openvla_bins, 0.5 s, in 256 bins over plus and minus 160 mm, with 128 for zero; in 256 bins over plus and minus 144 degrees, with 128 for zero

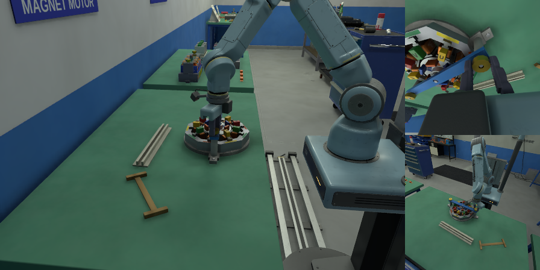R 46 -23 970, -1 90 43, -46 38 -80, 28. Base. Camera 498, 1 -90 -43

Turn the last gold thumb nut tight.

133 132 120 128 170 148 0 128 128 128
